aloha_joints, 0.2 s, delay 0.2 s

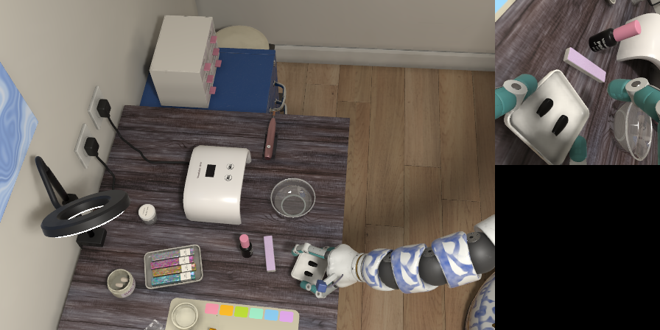R joints -1 7 -25 12 -96 -18 131, 790 107 63, 76 -26 -60, 1 -92 40, 73, tips 0 -49 147, 34 20 147, -39 23 147. Torso joints 699. Camera 732 661 1382, 15 -51 -85, -99 -14 -9
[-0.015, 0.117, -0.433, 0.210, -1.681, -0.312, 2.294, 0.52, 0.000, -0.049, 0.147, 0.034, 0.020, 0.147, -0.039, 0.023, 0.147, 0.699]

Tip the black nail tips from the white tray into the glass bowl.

[0.051, 0.092, -0.486, 0.244, -1.710, -0.299, 2.124, 0.50, 0.000, -0.047, 0.147, 0.036, 0.021, 0.147, -0.037, 0.020, 0.146, 0.697]
